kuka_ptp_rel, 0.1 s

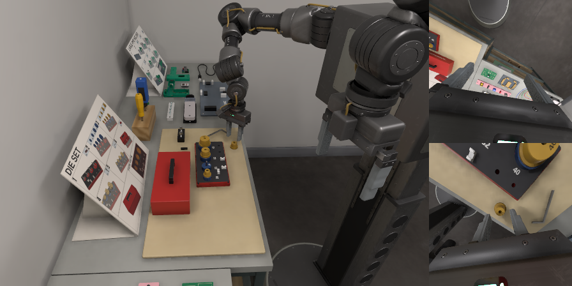R joints 81 65 -120 130 -60 -27 -66, 307 -386 71, 1 1 -100, 57 -82 0, 41. L joints 146 34 -121 136 -60 34 -171, 371 230 422, 0 0 -100, 0 100 0, 110. Torso joints 873. Base. Camera 713 523 755, -27 -76 -59, -95 32 2

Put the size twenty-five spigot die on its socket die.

R: PTP_REL {A1 -0.23, A2 -0.04, A3 -0.02, A4 -0.08, A5 0.14, A6 -0.11, A7 0.09}
L: PTP_REL {A1 0.03, A2 0.00, A3 0.02, A4 0.04, A5 0.01, A6 0.01, A7 0.05}
